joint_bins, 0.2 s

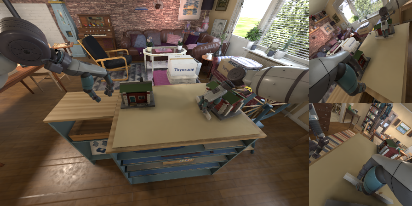R joints 116 68 -105 90 128 -65 -81, 668 -405 912, -1 0 -100, 1 100 0, 10, tips 21 42 153, 30 72 155, 6 73 155. L joints 114 66 -73 127 84 -68 23, 601 176 1132, 0 0 -100, -76 65 0, 31, tips 21 -32 153, 30 -83 155, 6 -83 155. Torso joints 453. Base. Head -6 42. Camera 213 -9 1417, 74 -8 -67, -11 -99 0

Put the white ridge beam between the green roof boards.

128 128 128 128 128 128 128 0 128 127 128 128 129 128 128 127 128 128 128 128 128 128 128 128 66 128 128 128 128 128 128 128 128 128 128 128 128 128 128 128
